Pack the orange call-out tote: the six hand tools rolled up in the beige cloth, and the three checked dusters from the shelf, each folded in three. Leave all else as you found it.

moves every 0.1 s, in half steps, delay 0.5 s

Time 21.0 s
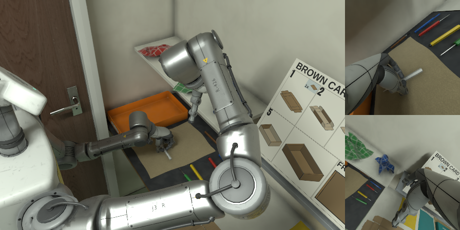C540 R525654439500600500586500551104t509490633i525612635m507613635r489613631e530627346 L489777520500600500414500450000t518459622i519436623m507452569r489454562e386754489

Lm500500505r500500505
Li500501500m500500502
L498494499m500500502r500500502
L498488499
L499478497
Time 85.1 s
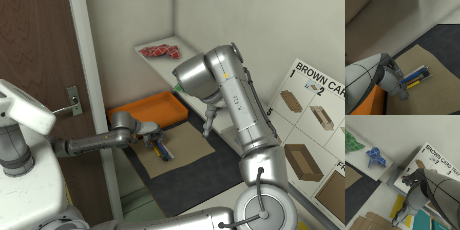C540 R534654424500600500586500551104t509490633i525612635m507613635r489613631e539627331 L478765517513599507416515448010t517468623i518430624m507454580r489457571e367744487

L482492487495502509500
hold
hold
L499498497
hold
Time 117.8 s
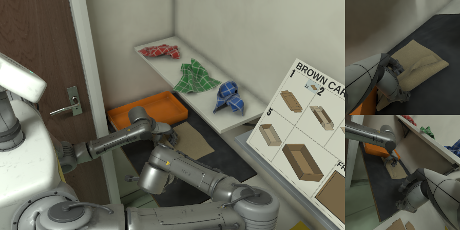C540 R492738439505599513533486593026t515529635i525571635m507571635r489572632e542659354 L490774523502600501413502451054t513485634i525414635m507414635r489413631e391736469

Lt501496500r500505500
Lt501496500r500505500
Lt501496500r500500499
Lt501496500r500499500
Lt501496500r500499500
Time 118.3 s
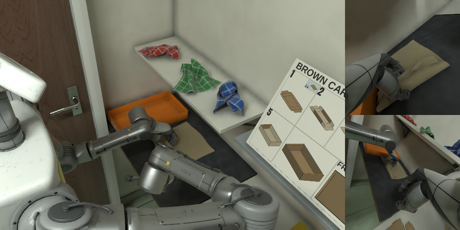C540 R492738439505599513533486593026t515529635i525571635m507571635r489572632e542659354 L490774523502600501413502451043t514480634i525421635m507419635r489422631e392736469

Lt501496500
Lt501496500i500500501
Lt501495500
hold
Lt501495500i500501499
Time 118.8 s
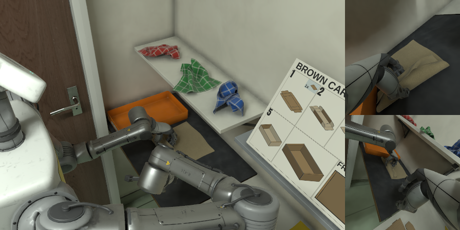C540 R492738439505599513533486593026t515529635i525571635m507571635r489572632e542659354 L490773523502600501413502451042t514476634i525418635m507417635r489424631e391736469

Lt501495500
Lt500498500
Lt500495499i500504500m500501500
Lt501491498i500506500m500502500
Lt501491498
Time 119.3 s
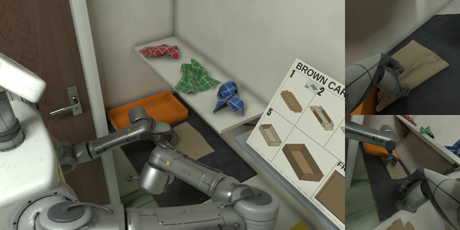C540 R492738439505599513533486593026t515529635i525571635m507571635r489572632e542659354 L490773523502600501413502451041t514475634i525416636m507417635r489423632e391736469

Lt501492498
L497502498t501492498m500503499
Lt500493498
L498504496t500494499
Lt500493499i499505499
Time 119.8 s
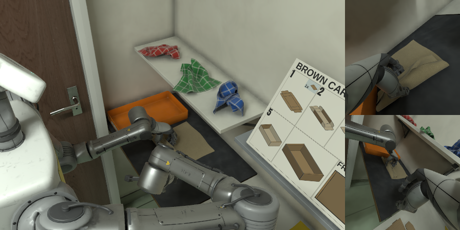C540 R492738439505599513533486593026t515529635i525571635m507571635r489572632e542659354 L490773523502600501413502451040t515473635i525417636m507417635r489423632e392736469

Lt500492499i499506499r500501500
Lt500492498
Lt500492498
Lt500492498
Lt500493498
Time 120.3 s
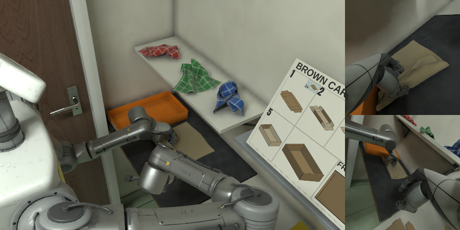C540 R492738439505599513533486593026t515529635i525571635m507571635r489572632e542659354 L490773523502600501413502451037t515471634i525418636m507418635r489423632e391736469

Lt500493499
Lt500493499
Lt500493499
Lt500493498
Lt500493498
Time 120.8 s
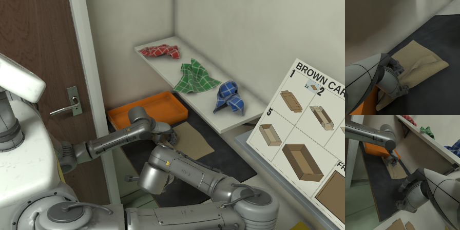C540 R492738439505599513533486593026t515529635i525571635m507571635r489572632e542659354 L490773523502600501413502451035t515469633i525419635m507417635r489423632e391736469

Lt500493498
Lt500494499
Lt500494499
Lt500494499
L495504497t500493499
